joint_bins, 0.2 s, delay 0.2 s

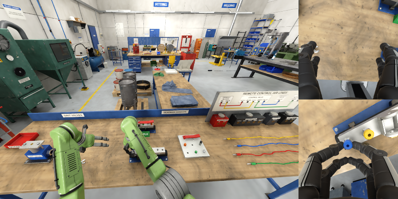R joints -34 9 64 37 56 -141 -156, 497 85 98, 0 2 -100, -44 -90 -2, 12, tips 18 -14 147, 18 14 147, -18 5 143, -18 -7 144. L joints 22 -16 68 78 138 143 -153, 516 314 157, 38 -9 -92, 11 -98 15, 126, tips 18 74 147, 18 -74 147, -18 -74 147, -18 74 147. Torso joints 731. Base. Camera 122 -3 739, 84 -5 -54, -6 -100 0

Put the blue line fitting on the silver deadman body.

128 133 133 112 118 142 194 1 128 127 128 128 129 128 128 129 129 128 127 128 128 128 128 128 128 128 128 255 128 128 128 128 128 128 128 128 128 128 128 128 128 128 128 128
